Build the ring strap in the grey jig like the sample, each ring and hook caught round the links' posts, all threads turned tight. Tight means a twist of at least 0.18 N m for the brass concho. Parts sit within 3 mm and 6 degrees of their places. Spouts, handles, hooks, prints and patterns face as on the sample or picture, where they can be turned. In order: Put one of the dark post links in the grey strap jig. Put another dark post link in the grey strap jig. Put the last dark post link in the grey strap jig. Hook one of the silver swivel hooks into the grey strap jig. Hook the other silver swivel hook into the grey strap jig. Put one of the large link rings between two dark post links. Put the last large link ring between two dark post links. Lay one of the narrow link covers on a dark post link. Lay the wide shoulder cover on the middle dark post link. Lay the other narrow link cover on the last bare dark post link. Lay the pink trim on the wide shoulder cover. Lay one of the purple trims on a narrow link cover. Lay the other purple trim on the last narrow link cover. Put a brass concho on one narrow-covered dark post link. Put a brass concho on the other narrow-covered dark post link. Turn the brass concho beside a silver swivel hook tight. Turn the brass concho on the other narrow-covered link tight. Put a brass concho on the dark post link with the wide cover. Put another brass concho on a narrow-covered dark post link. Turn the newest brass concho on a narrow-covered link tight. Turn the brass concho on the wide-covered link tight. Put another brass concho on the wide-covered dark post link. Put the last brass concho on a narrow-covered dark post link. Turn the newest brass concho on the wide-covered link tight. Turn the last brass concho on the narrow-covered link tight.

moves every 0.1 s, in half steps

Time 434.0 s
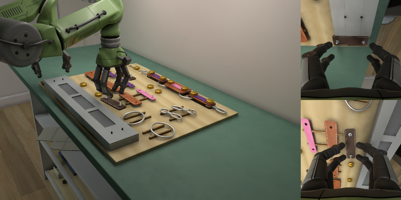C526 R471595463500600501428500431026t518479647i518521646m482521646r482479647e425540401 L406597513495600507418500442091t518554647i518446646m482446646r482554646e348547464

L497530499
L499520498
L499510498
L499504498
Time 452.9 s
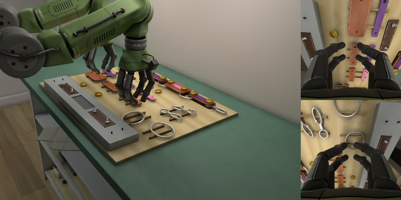C526 R490590441499600500423499436014t518485646i518515647m482514647r482485646e430545400 L455590503499600500579501561027t518522646i518478646m482478647r482521647e386544482

R567502537502494499500 L567502580502496499500
R567504534501494497500 L568508577
R562512530501496497500 L563518573502498499500
R554516529502496499500 L553524563502498496500
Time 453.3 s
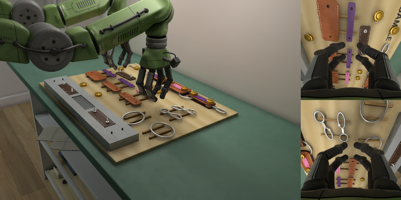C526 R506591449499600500426499433014t518485646i518515647m482515647r482485646e443544408 L471592522499600499577501563027t518522646i518478646m482478647r482522647e402541491

R535514519 L537520543502498496500
R518508509 L519512524
L506506508
hold
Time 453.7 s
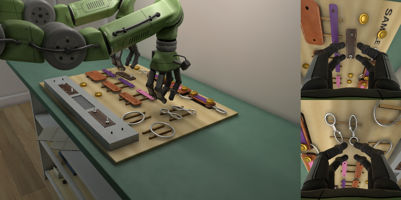C526 R512594452499600500427500432014t518485646i518515647m482515647r482485646e447544411 L476595528500600500577500564027t518522646i518478646m482478647r482522647e407540495

hold
R498500501
hold
L498498504 B500499500
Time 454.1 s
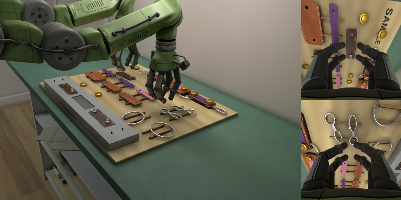C526 R512594452499600501427500432014t518485646i518515647m482515647r482485646e447544411 L476595528500600500577500564027t518522646i518478646m482478647r482522647e407540495

L493498507 B500496500
L490498510 B500493500
L486498512 B500490500
L487498516 B500488500
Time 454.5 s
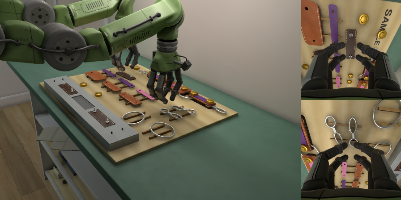C526 R513594451500600501427500432014t518485646i518515647m482515647r482485646e449544409 L476595529500600500577500564027t518522646i518478646m482478647r482522647e407541494

L485500520 B500487500
L481500522 B500486500
L478498525 B500485500
L478498525 B500484500
